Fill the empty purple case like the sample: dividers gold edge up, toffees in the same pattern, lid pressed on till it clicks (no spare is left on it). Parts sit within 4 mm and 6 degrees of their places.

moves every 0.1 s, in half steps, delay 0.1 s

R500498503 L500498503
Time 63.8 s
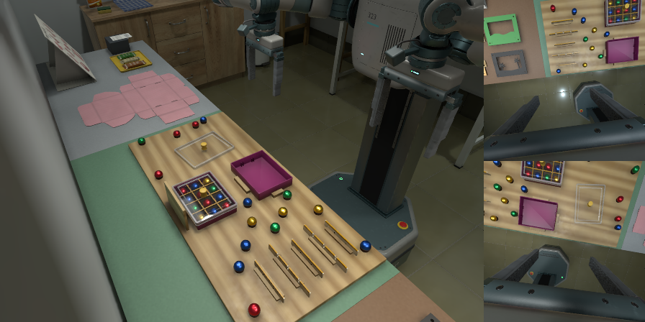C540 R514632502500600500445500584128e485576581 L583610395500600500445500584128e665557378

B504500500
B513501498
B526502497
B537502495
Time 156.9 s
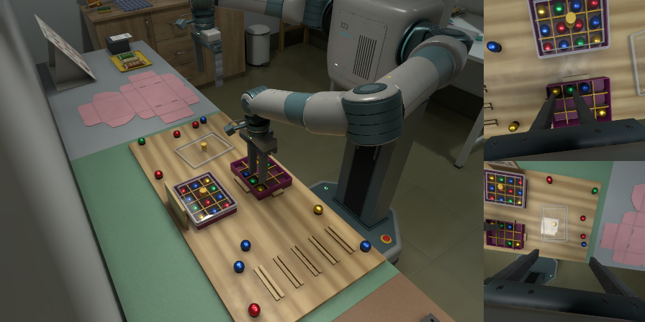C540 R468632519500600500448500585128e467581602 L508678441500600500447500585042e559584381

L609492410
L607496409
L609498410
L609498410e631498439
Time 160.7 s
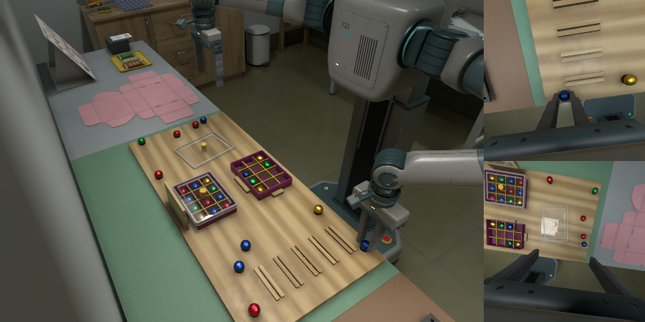C540 R468632518500600500448500585128e467581602 L576688383500600500447500585027e650588356

L497456505
L482430524
L467418545
L448430574
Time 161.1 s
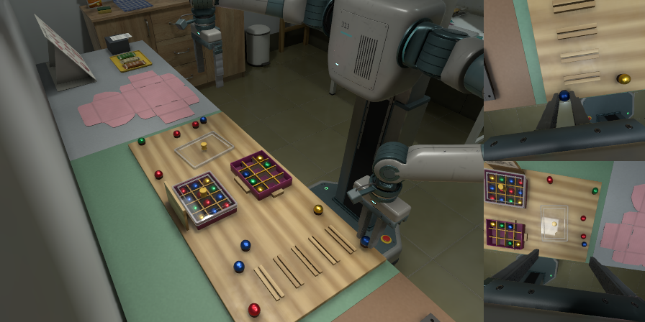C540 R469632518500600500448500585128e467581602 L576682384500600500447500585027e651587356

L433454595e380462488
L423478607e351470493
L421490611e337474503
L419496612e336482512
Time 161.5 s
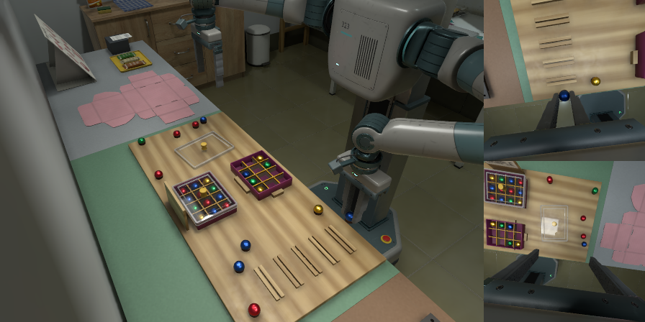C540 R468632518500600500448500585128e467581602 L565673398500600499447501585027e633581354

L421498613e336488524
L421498613e339494533
L421498613e342498544
L421498613e349500551
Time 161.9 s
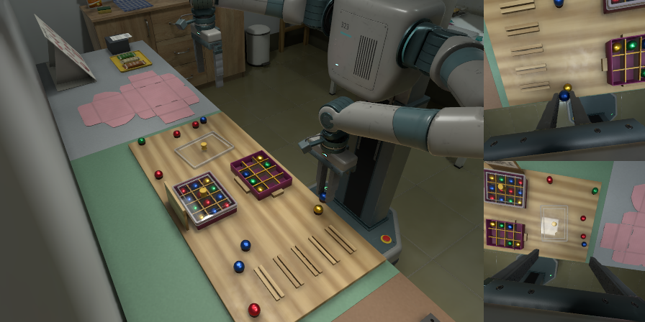C540 R468632518500600500448500585128e467581602 L551673416501600499447501585027e605578357

L422500612e355502560
L420498611e361502570
L420500611e370504574
L420504611e375510582
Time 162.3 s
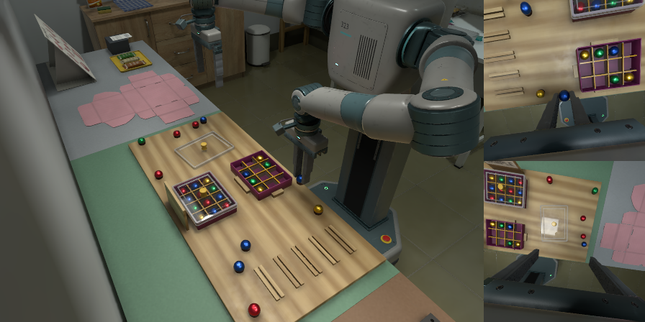C540 R468632519500600500448500585128e467581602 L537673435501600499447501585027e579578367

L425514607e387522582
L441536586e412536568
L461558558e439550551
L480562528e467548526
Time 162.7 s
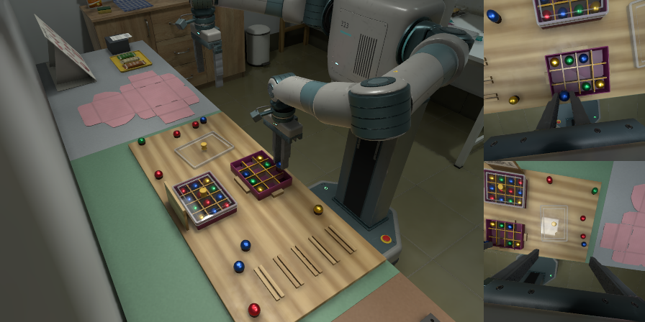C540 R468632519500600500448500585128e467581602 L524675453501600500447501585027e559581381

L494548510
L501526503
hold
hold
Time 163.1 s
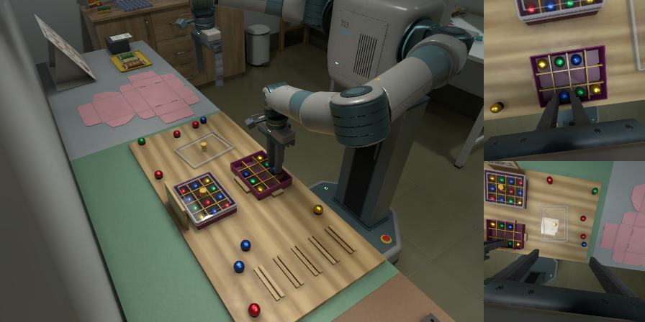C540 R468632518500600500448500585128e467580602 L522684457501600500447500585027e555587384

hold
hold
hold
hold
hold
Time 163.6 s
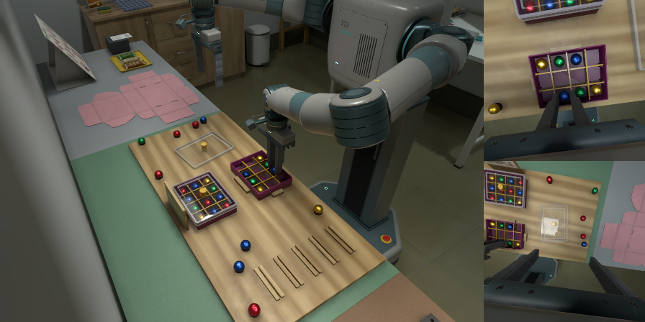C540 R468632519500600500448500585128e467581602 L522685457500600500447500585027e555588385

L504500498
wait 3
L503498499
hold
hold
L503498499500500500515
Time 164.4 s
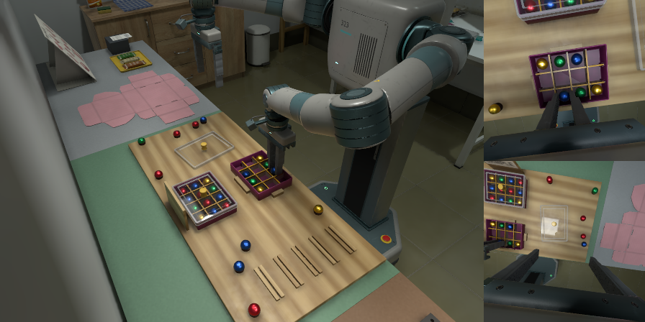C540 R468632519500600500448500585128e467581602 L522685456500600500447500585027e555588384

hold
hold
hold
L502488497
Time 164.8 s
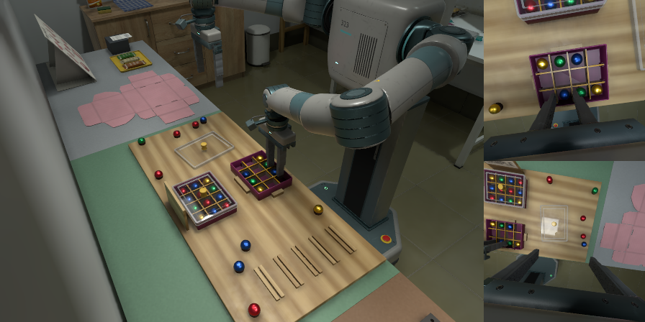C540 R468632519500600500448500585128e467581602 L522685456500600500447500585042e555588384

L500468493
L496454469
L491452433
L484464398
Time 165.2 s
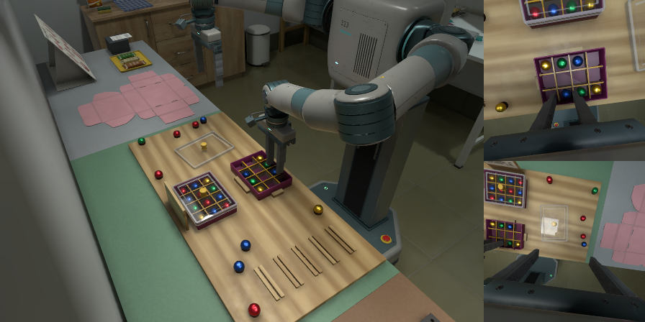C540 R468632519500600500448500585128e467581602 L521680454500600500447500585042e556585383

L480478374
L479490366
L479496366e572494451
L479498366499500502500e567496457
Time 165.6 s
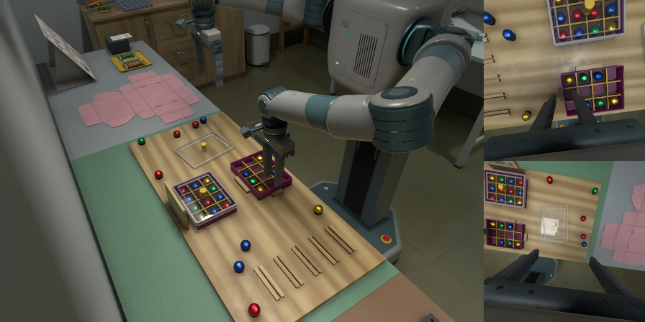C540 R468632518500600500448500585128e467581602 L518677433501600500447500585042e568582373

L479498366e560496465
L480498364
L480498364
L477498365
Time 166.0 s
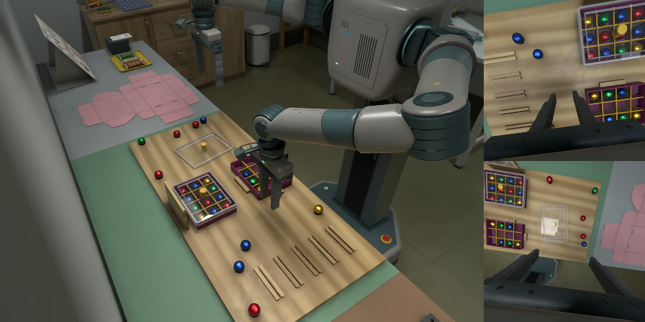C540 R468632519500600500448500585128e467581602 L514676410500600500447500585042e580581366

L477498365
L477498365
L479498366
L479498366e508512495
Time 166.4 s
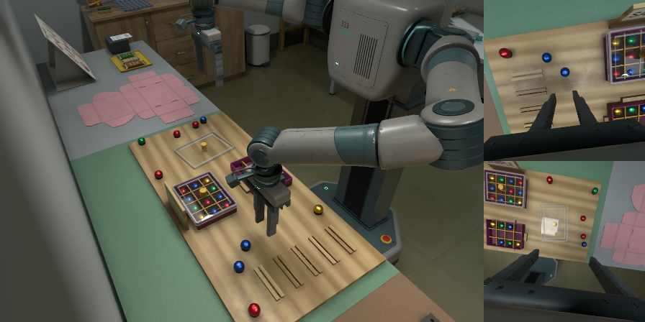C540 R468632519500600500448500585128e467581602 L510676388500600501447499585042e587583363

L479498366e497508501
L477498365
L477500365
L477504367
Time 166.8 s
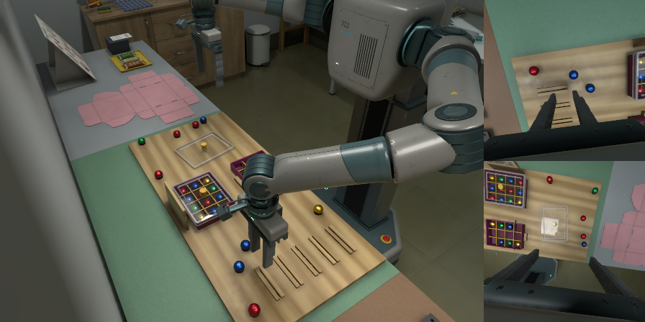C540 R468632519500600500448500585128e467581602 L506677364500600501447499585042e588584362

L478512370
L483524392
L488536429
L495536464
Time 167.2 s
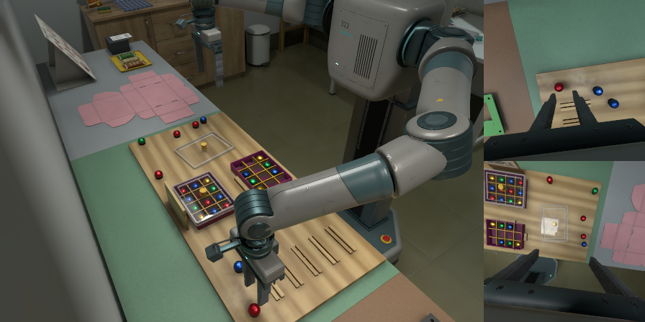C540 R468632518500600500448500585128e467581602 L502679344500600501447499585042e583589364

hold
L501508498
hold
hold
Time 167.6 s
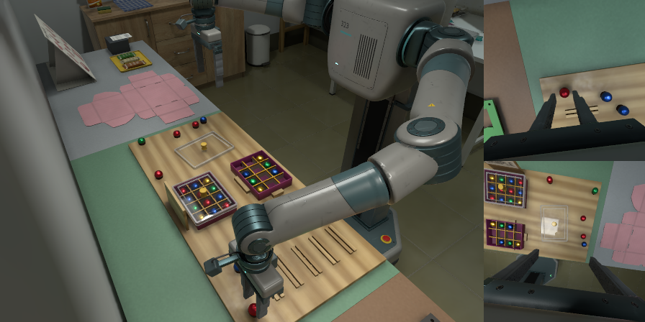C540 R468632518500600500448500585128e467581602 L502683341500600500447500585042e581593366

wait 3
L501498503
hold
hold
L502516501
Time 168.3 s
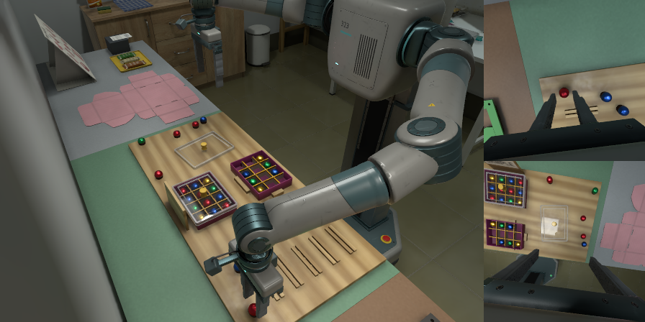C540 R468632518500600500448500585128e467581602 L501683341500600500447500585042e581593366

L500532500
L500532500
hold
L502504501
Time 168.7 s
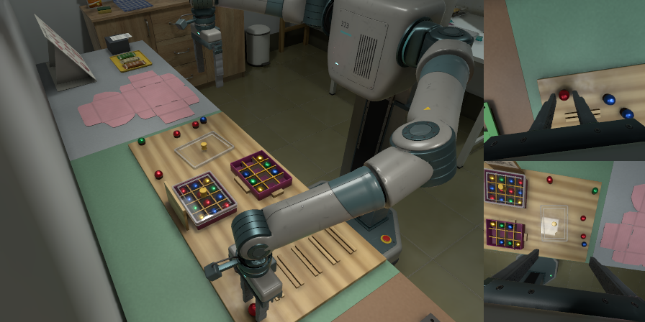C540 R468632518500600500448500585128e467581602 L501688341500600500447500585042e580595366

hold
L503498502500500500480
hold
hold
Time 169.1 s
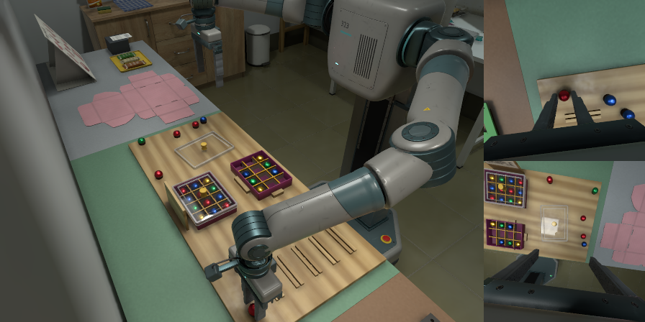C540 R468632519500600500448500585128e467581602 L501688341500600500447500585027e580596366

hold
L502494501
L502476504
L504452509
L509428531
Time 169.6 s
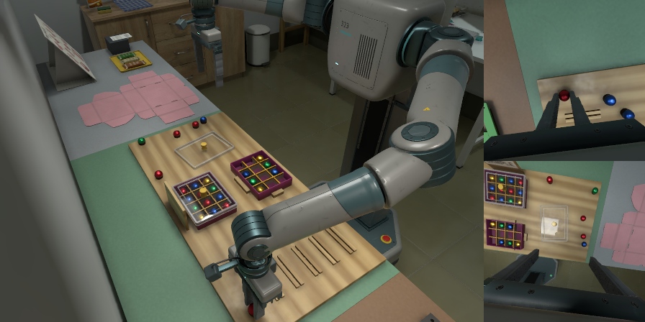C540 R468632518500600500448500585128e467581602 L501687341500600500447500585027e580595366

L516418560
L527430593e535446482
L534454618e538454484
L537478632e528466489
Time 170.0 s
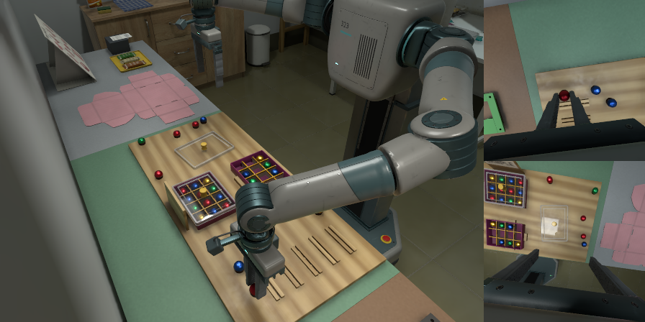C540 R468632518500600500448500585128e467581602 L503675349499600499447500585027e585587363

L538494638
L537498639
L537498639
L539498641
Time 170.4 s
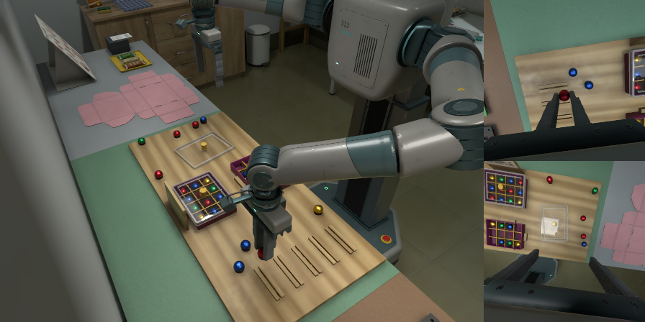C540 R468632519500600500448500585128e467581602 L508673371499600499447501585027e590581361

L539500641
L537500639
L537500640e463492517
L536500641e457490520
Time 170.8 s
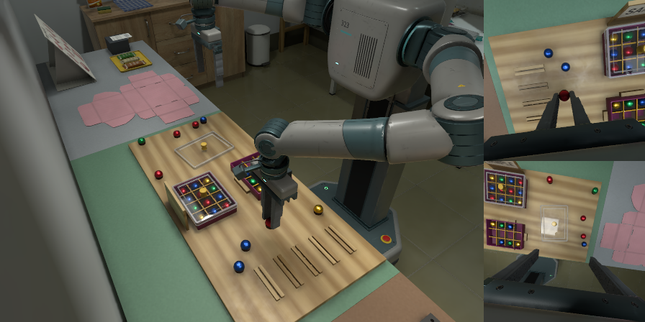C540 R468632519500600500448500585128e467581602 L514673395499600499447500585027e589580362

L537500640e449494525
L537498640e440498531
L537498637e435500535
L537502637e429502541
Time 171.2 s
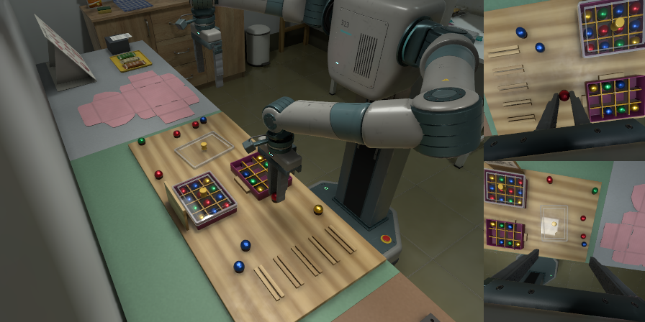C540 R468632519500600500448500585128e467581602 L520673418500600499447500585027e581578366

L536508634e422506548
L533528616
L525544592
L518552554
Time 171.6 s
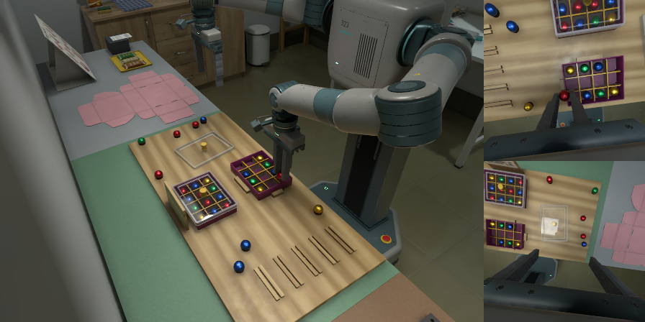C540 R468632519500600500448500585128e467581602 L525674440500600499447500585027e569579373

L510544525
L505528508
L503512502
hold
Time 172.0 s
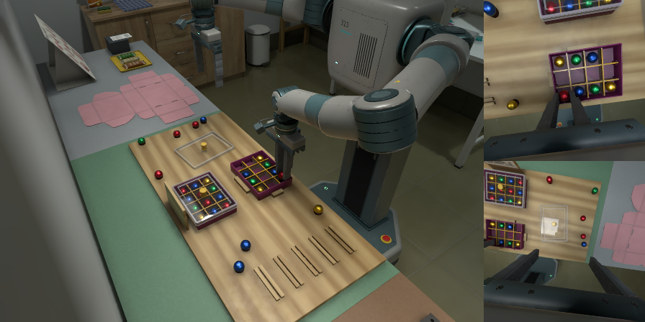C540 R468632519500600500448500585128e467580602 L527682447500600500447500585027e563585377

hold
L503498499500500500515
hold
hold
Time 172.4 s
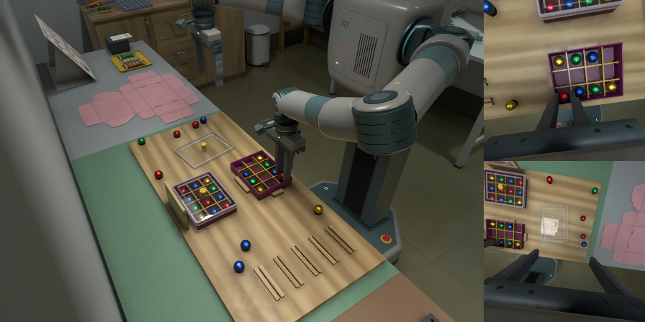C540 R468632519500600500448500585128e467580602 L527683448500600500447500585027e563585377

hold
L501496498
L499482494500498500500
L494466484500492500500
L479462454500482500500
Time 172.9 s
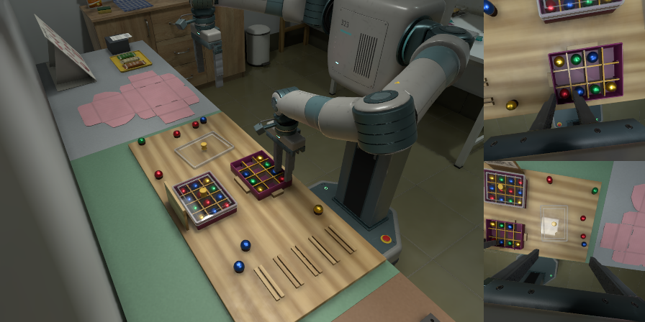C540 R468632519500600500448500585128e467581602 L527682447500600500447500585042e564585377

L463468420500472500500
L451480394500464500500
L446490383500460500500e549494467
L444496382500458500500e539496475
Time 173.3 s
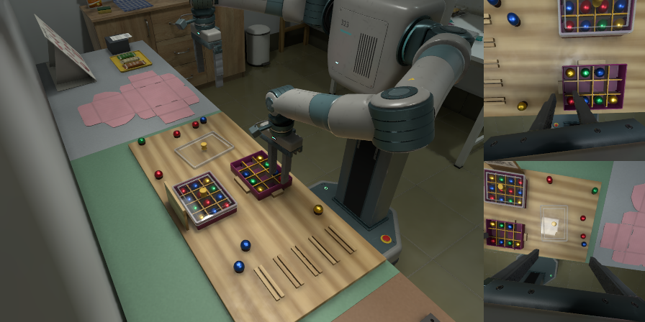C540 R468632519500600500448500585128e467580602 L522677437500600500436500577042e570582372

L445498382499458502500
L443498381499460502500
L443498381499460502500
L443500381499458502500
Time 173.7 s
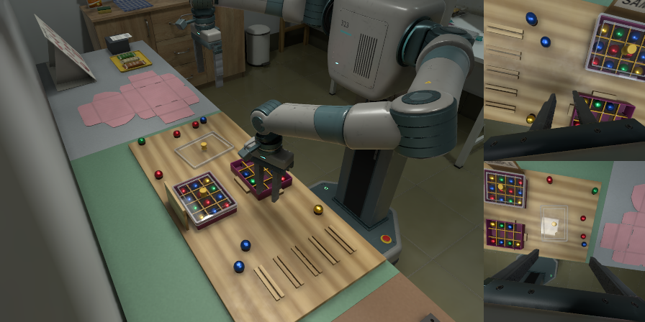C540 R468632519500600500448500585128e467581602 L512676417500600500419500559042e577581368

L444502382499458502500
L445508385499460502500
L450518392497462501500e486520508
L463530420497470501500e482522510
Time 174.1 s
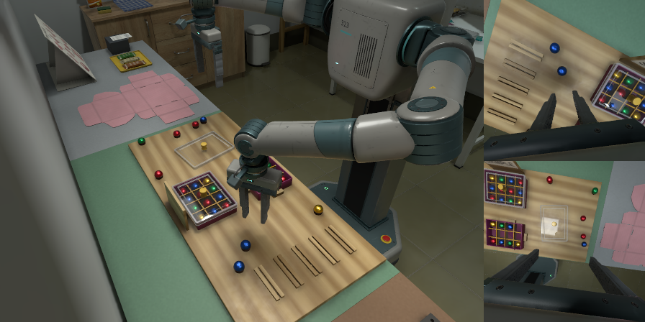C540 R468632519500600500448500585128e467581602 L502677396500600501408500538042e578584367

L479538454497478501500
L493530481
hold
hold
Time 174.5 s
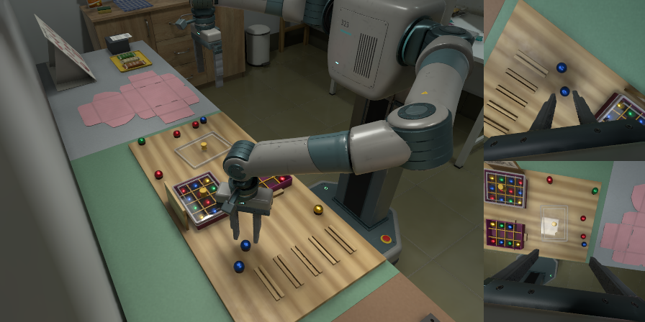C540 R468632518500600500448500585128e467580602 L497683386501600500403501524042e576587368

hold
hold
hold
hold
hold
